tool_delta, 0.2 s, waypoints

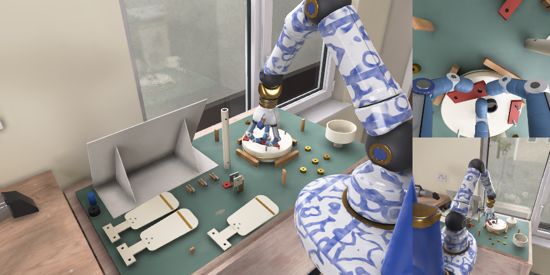R 158 612 943, -9 100 -1, -61 -4 79, 23, tips 0 -21 133, 13 8 130, -19 11 133. Base. Camera 733, -4 52 85, 100 8 0

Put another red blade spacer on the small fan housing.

R479502510500500503485t500506497i498499499m506492495 B500500500
